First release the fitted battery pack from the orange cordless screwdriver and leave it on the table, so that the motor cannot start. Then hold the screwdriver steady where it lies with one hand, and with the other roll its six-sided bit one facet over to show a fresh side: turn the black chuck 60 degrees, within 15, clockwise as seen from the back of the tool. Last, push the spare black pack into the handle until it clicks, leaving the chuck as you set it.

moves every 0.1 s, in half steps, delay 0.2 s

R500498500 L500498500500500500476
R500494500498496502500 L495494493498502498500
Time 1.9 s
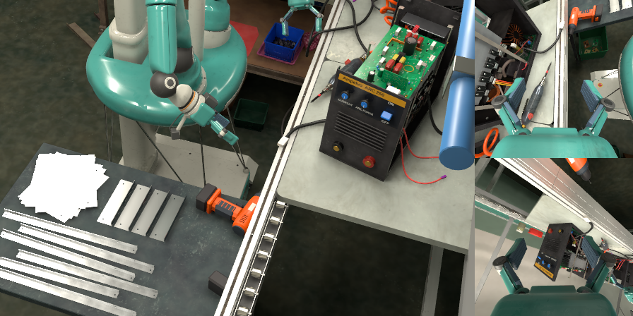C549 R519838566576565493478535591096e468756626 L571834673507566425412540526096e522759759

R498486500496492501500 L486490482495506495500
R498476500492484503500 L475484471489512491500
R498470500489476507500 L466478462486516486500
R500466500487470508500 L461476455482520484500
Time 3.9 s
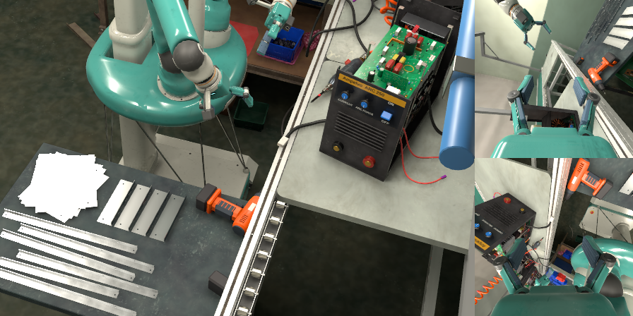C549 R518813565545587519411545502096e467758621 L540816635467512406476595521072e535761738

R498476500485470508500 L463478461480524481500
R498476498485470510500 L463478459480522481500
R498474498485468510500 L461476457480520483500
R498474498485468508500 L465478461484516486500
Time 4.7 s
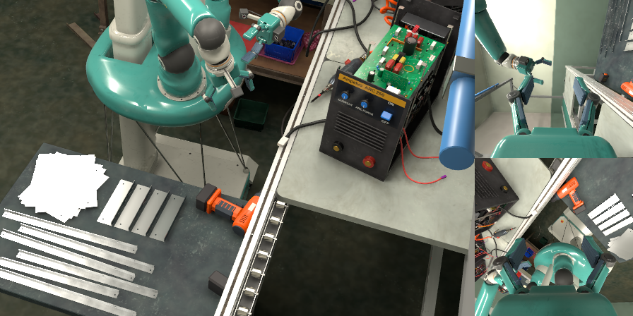C549 R517802564524596513418527450096e468759618 L526809619444500417500600500072e538765721

R498470498485468508500
R498470498485468510500
R498468498483468510500
R499468496485468508500
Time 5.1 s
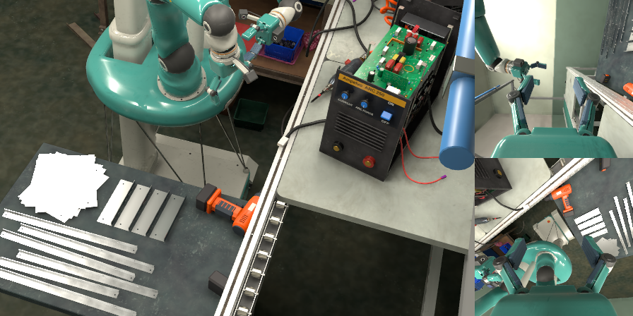C549 R517796563515599506431515429096e469759616 L526809619444500417500600500072e537765721

R498466498485470508500
R498470498487476506500
R498476498491482505500
R500484498496490503500
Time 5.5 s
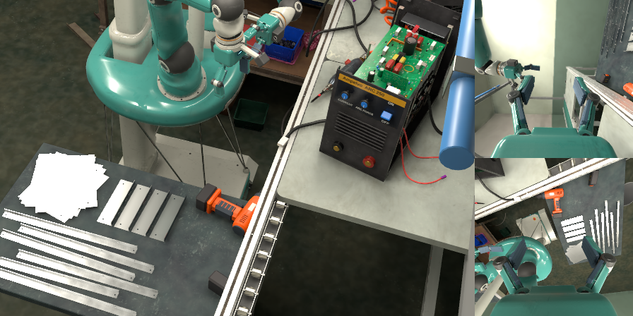C549 R517790563509600497448502415096e470759616 L526809619444500417500600500072e537765721

R500492500
hold
hold
hold
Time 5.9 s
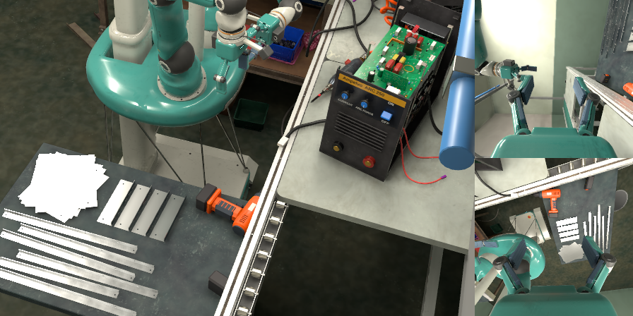C549 R517788563507600496452500412096e470759615 L526809619444500417500600500072e538765721

hold
L500496500
R498496500
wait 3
R500502500 L498500500
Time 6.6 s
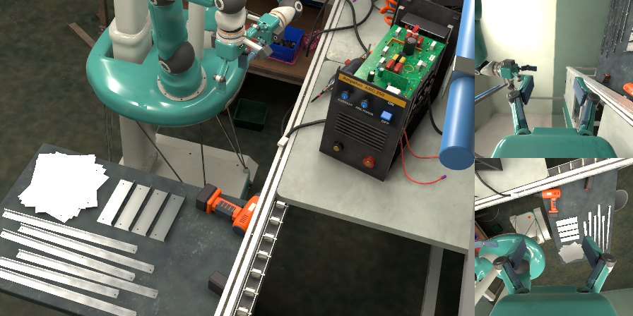C549 R517788563507600496452500413096e470759615 L526808619444500417500600500072e537765721

R500508500e498510502 L498508500e500510500
R500518500e500522500 L500518500e500522500
R500528500e500534500 L500530500e500534502
R500538500e498540502 L500538500e500540500
R500546500e496542503 L500546500e502544496
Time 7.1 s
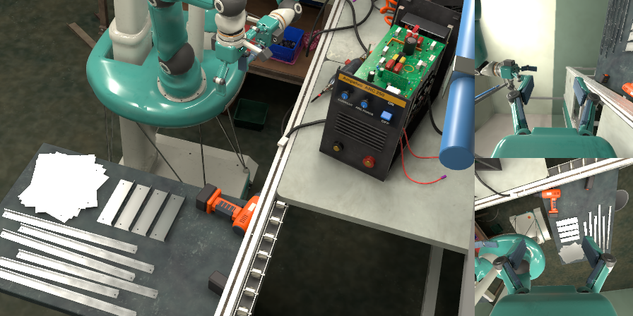C549 R517791563507600496452500413096e470764615 L526812619444500417500600500072e538769721

R498548500e496540503 L500548500e504544497
R498542502e498540504 L500542502e502542498
R500538502e498540502 L498538502e500540500
R500536500e500540500 L498538500e500540500
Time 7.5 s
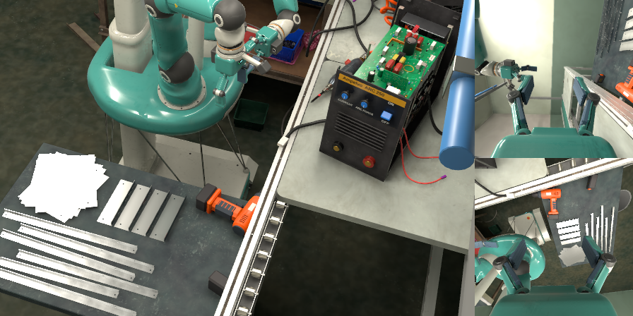C549 R517800562507600496452500413096e470770615 L526821619444500417500600500072e538776720

R498538500e498540502 L498540500e500542498
R498538500e500540500 L500536500e500540500
R500534500e500540500 L500534500e500540502
R500536500e500540500 L500536500e500540500
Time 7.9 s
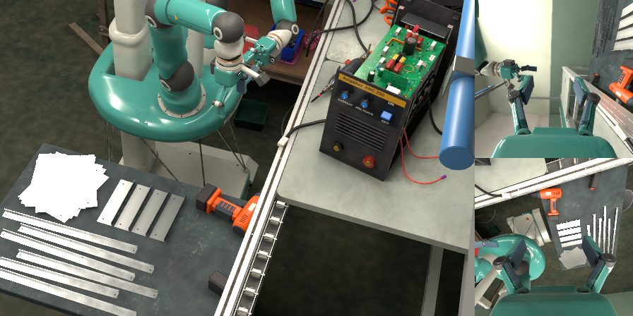C549 R517811563507600496452500413096e470781616 L526831619444500417500600500072e538787720

R500538500e500540500 L500538500e500540500
R500538500e498540502 L500538500e500540500
R500536500e500540500 L498536502e500540500
R498536500e500540500 L498536500e500540500
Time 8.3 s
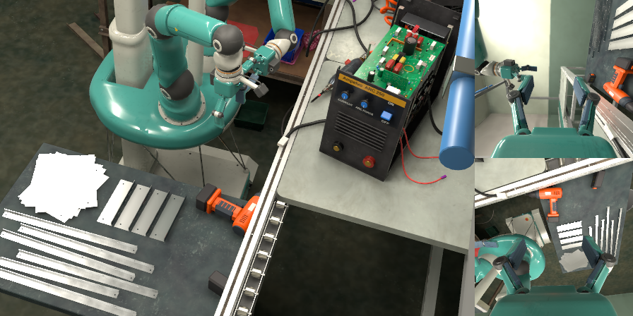C549 R517819563507600496452500413096e470790615 L526840619444500417500600500072e538796720

R498536500e498540502 L500536500e500540500
R500536502e498540502 L500536500e500540500
R500538502e498540502 L500538500e500540500
R500538500e500540500 L500538500e500540500
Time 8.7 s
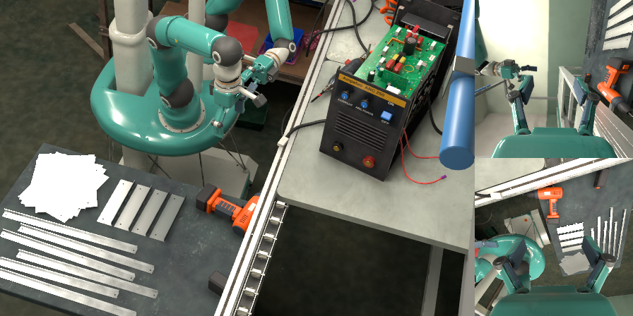C549 R517828563508600496452500413096e470799615 L526848619444500417500600500072e538804720

R498536500e500540500 L500536500e500540500
R500536500e500540500 L500536502e500540500
R500534500e500540500 L498534502e498538502
R500526500e504540497 L498526500e495536505
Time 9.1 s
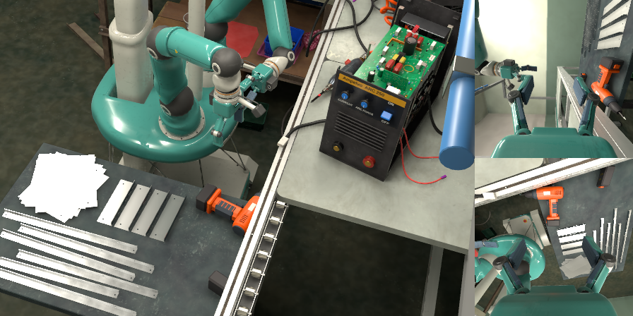C549 R517836563507600496452500413096e470807615 L526857619444500417500600500072e538813720

R498514500e504530497 L500514500e496526503
L500504500
hold
hold
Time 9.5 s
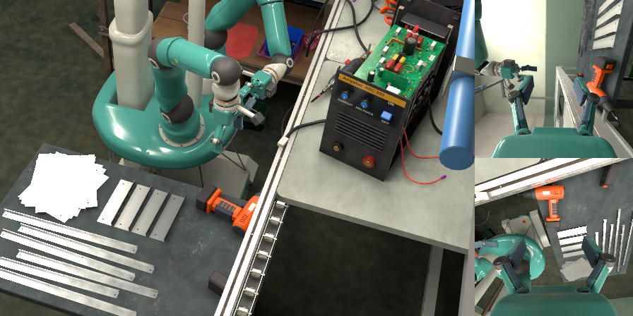C549 R517841563507600496452500413096e470813615 L526862619444500417500600500072e537818721

R500500500
hold
hold
R500506500e498506502 L500504500e500506500
R500514500e498516502 L500514500e500516500
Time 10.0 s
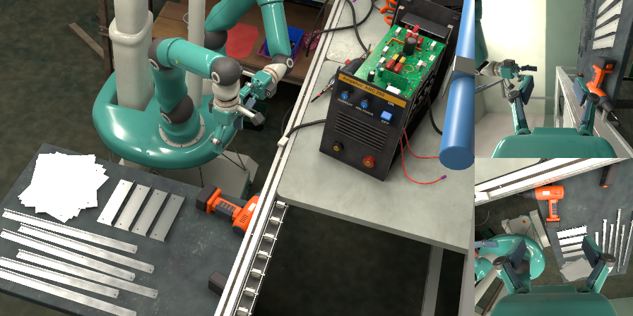C549 R517841563507600496452500413096e470813615 L526862619444500417500600500072e537818721

R500524500e498528502 L500526500e500528500
R500534500e498536502 L500534500e500536500
R500542500e496540503 L498542500e502542498
R498550500e493540505 L498550500e505544495
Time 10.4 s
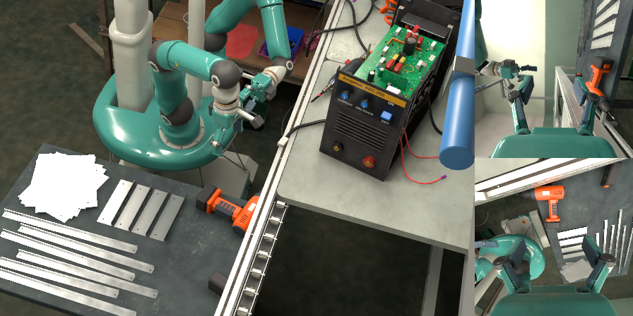C549 R517846563507600496452500413096e470818615 L526867619444500417500600500072e538824721

R498546500e496540503 L500546502e502544496
R500538502e498540502 L500540502e500542500
R500536502e500540500 L500538500e500540500
R500538500e498540502 L500538500e500542498
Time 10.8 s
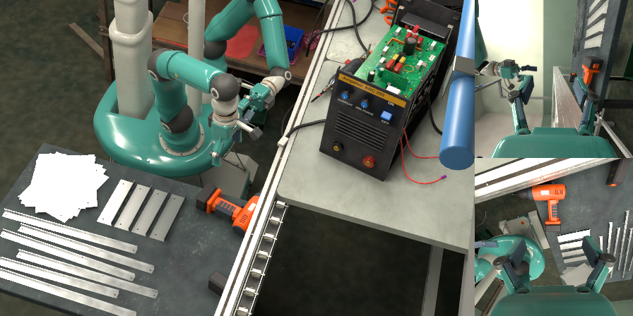C549 R517855563507600496452500413096e470825615 L526876619444500417500600500072e538831720

R500538498e500540500 L500536500e500540500
R500534500e500540500 L498534500e498540502
R498536500e500540500 L498538500e500540500
R498538500e498540502 L500538500e500540500
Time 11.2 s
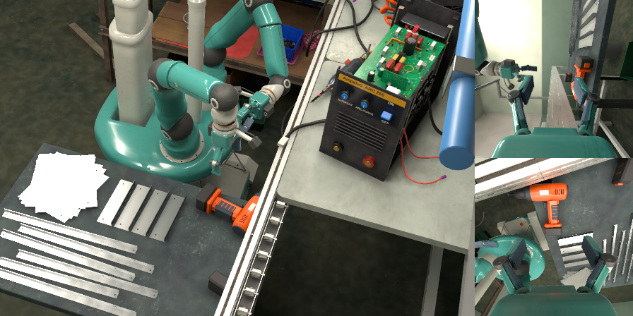C549 R517865563507600496452500413096e470836615 L526886619444500417500600500072e538842720

R500540500e498540502 L500538500e500540500
R500536500e500540500 L500536500e500540500
R500536500e500540500 L500538500e500540500
R500538500e498540502 L500538500e500540500
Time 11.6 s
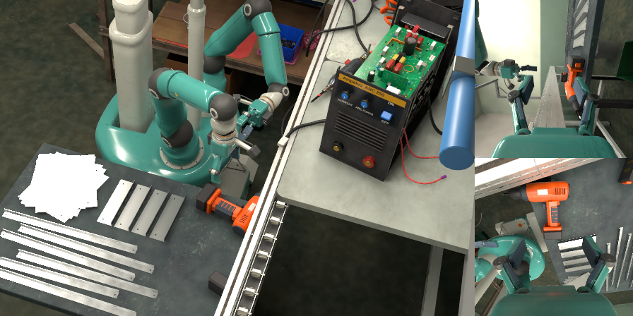C549 R517874563507600496452500413096e470845615 L526894619444500417500600500072e538850720

R500538502e498540502 L500538500e500540500
R498536500e500540500 L498536502e500540502
R498536500e500540500 L498536502e500540502
R500538500e500540500 L500538500e500540500
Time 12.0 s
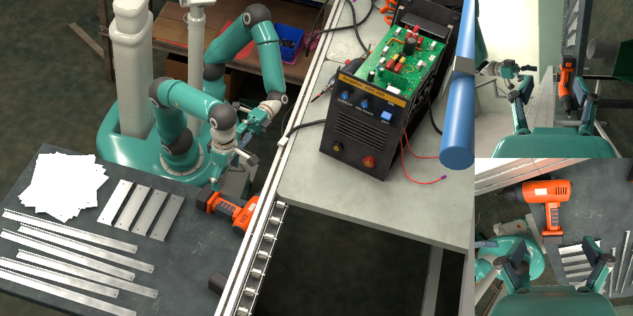C549 R517883563507600496452500413096e470853615 L526903619444500417500600500072e538859720

R500538500e500540502 L500538500e500542498
R500536500e500540500 L500536500e500540500
R500530500e502540498 L500530500e498538504
R500520500e504536497 L500520500e495532505
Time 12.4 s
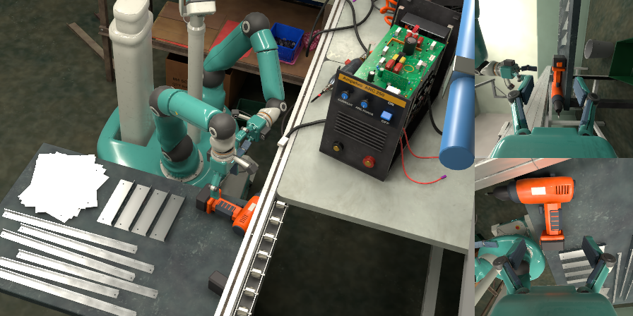C549 R517891563507600496452500413096e470862615 L526912619444500417500600500072e538868720

Re502520498 L500510500e498518504
R500500500
hold
hold
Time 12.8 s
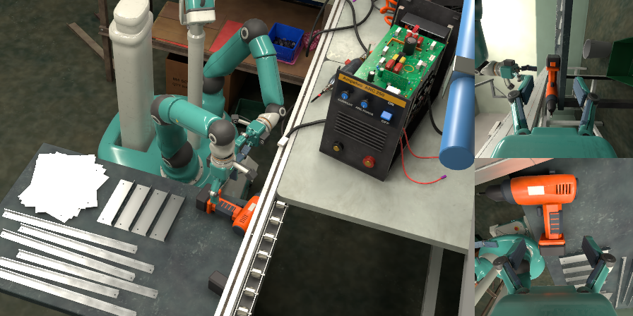C549 R517895563508600496452500413096e471867615 L526916619444500417500600500072e537872721

hold
R500502502500500500476 L502498500
R500516500 L519498494
R502534498 L538496489
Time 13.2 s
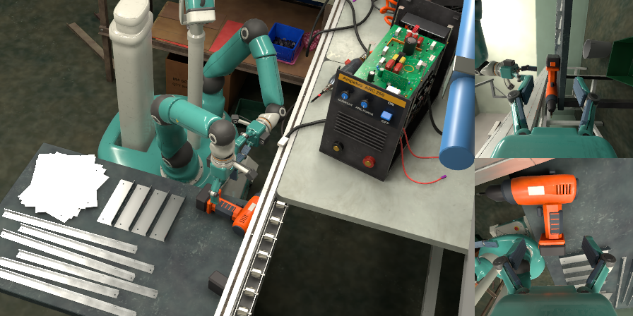C549 R517895563507600496452500413096e470867615 L526916619444500417500600500072e538872721

R504554499 L546496486
R504562499 L542496485
R504556499 L525498491
R504542499 L508498497
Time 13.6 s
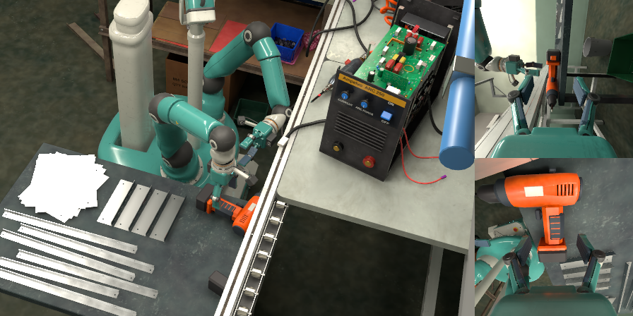C549 R518904562507600496452500413072e468866617 L534915617444500417500600500072e542875719

R502530500
R500522500
R500510500
R500502500
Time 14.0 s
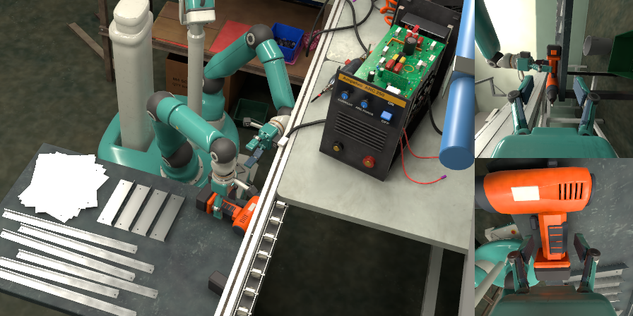C549 R519914562507600496452500413072e467866618 L536915616444500417500600500072e542875718

hold
R500498500500500500460
R500498500500500500460
R500498500500500500460
